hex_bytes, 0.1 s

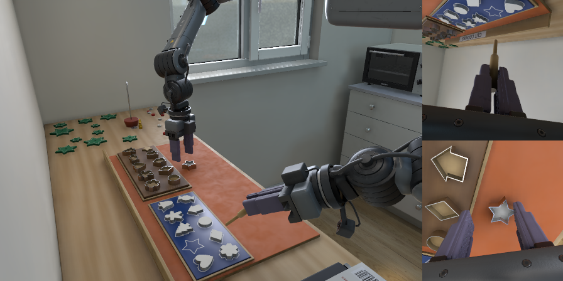R -103 438 937, 0 100 0, 55 0 84, 55. L 67 333 489, -80 47 39, -44 -1 -90, 11. Base. Camera 499, -1 39 92, 100 3 0

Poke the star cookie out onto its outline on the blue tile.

7D982D82680380881E6A3800800800800800800FFF800800800
